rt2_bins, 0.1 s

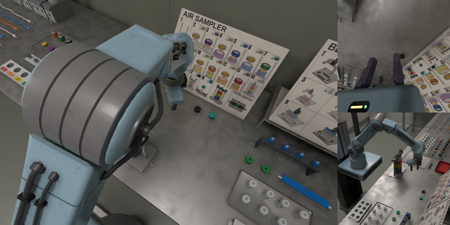R 611 59 155, 0 0 -100, 72 69 0, 39. Base. Camera 285 -125 664, 45 26 -86, 55 -83 4

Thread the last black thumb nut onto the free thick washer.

0 142 120 118 128 129 162 116 128 128 128
